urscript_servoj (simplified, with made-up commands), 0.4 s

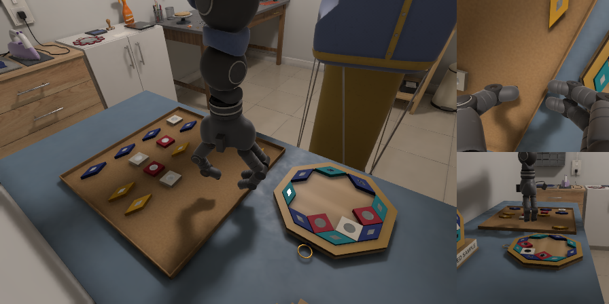R joints 108 36 -122 104 -66 9 56, 761 -220 49, 0 0 -100, -17 99 0, 43, tips 0 -33 159, 15 32 160, -15 32 160. Torso joints 640. Camera 1104 -26 461, -67 -38 -64, -46 89 -5
servoj([1.8933, 0.6270, -2.1368, 1.8220, -1.1510, 0.1530, 0.9816])
rq_move(183)
set_thumb([0.000, -0.033, 0.159])
set_index([0.015, 0.032, 0.160])
set_middle([-0.015, 0.032, 0.160])
set_torso([0.640])

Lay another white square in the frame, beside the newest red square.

servoj([1.9036, 0.7361, -2.1867, 1.7588, -1.1544, 0.1603, 0.9542])
set_torso([0.639])
